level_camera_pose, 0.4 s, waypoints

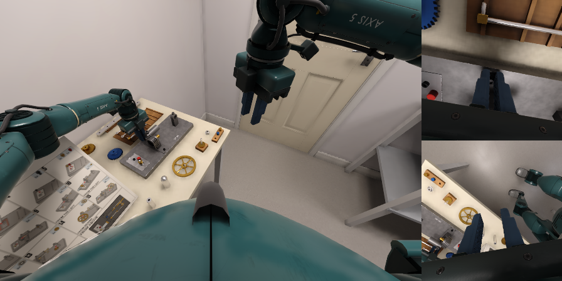R 94 249 288, 0 100 -1, 47 -1 -88, 28. L -308 551 480, 7 100 -3, 51 -1 86, 8. Base. Head 0 50. Camera 592, 0 77 64, 100 0 0
R523562322500600499547499412028 L423638370507600497551499586008 B500500500 E500500

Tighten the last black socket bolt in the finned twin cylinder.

R523562322499600499547499412028 L424638370503600493593499536000
